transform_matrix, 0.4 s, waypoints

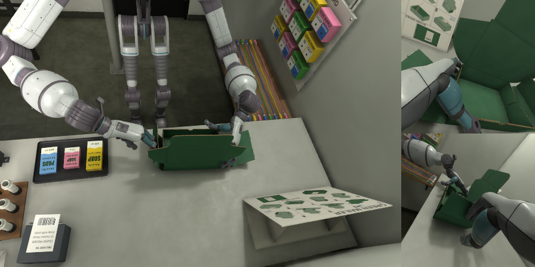R 680 -71 104, 15 31 -94, 31 89 34, 50, tips 21 23 153, 30 93 155, 6 94 155. L 680 221 55, 6 -83 -55, -98 -16 14, 119, tips 25 45 130, 31 -161 129, 5 -159 132. Base. Camera 1132 -73 1005, -46 23 -86, 19 97 16
right matrix: -0.940 0.308 0.149 0.680 0.340 0.888 0.310 -0.071 -0.036 0.342 -0.939 0.104; gripper: 0.050; thumb: 0.021 0.023 0.153; index: 0.030 0.093 0.155; middle: 0.006 0.094 0.155
left matrix: 0.206 -0.977 0.059 0.680 -0.530 -0.162 -0.833 0.221 0.823 0.140 -0.551 0.055; gripper: 0.119; thumb: 0.025 0.045 0.130; index: 0.031 -0.161 0.129; middle: 0.005 -0.159 0.132
base: 0.000 0.000 0.000

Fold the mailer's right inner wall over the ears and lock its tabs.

right matrix: -0.968 0.140 0.208 0.692 0.210 0.907 0.365 -0.029 -0.138 0.397 -0.907 0.110; middle: 0.006 0.094 0.154
left matrix: 0.195 -0.979 0.058 0.681 -0.525 -0.154 -0.837 0.219 0.829 0.133 -0.544 0.047; thumb: 0.020 0.042 0.132; index: 0.031 -0.156 0.133; middle: 0.005 -0.158 0.132
base: 0.000 0.000 -0.001
